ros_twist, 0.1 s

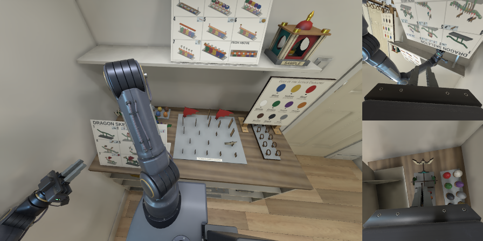R 360 -620 225, 34 -3 -94, -8 -100 0, 4. L 398 -231 271, -56 -82 14, 82 -57 -8, 18. Base. Head -86 49. Camera -22 -79 761, 5 -65 -76, -100 -7 0

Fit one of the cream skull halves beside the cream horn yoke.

right_twist: {linear: {x: 0.216, y: -0.054, z: -0.030}, angular: {x: 0.00, y: 0.00, z: 0.00}}
right_gripper: {position: 0.000}
left_twist: {linear: {x: 0.000, y: 0.000, z: 0.000}, angular: {x: 0.00, y: 0.00, z: 0.00}}
left_gripper: {position: 0.018}
cmd_vel: {linear: {x: 0.000, y: 0.000}, angular: {z: 0.00}}
head: {pan: 0.00, tilt: 0.00}
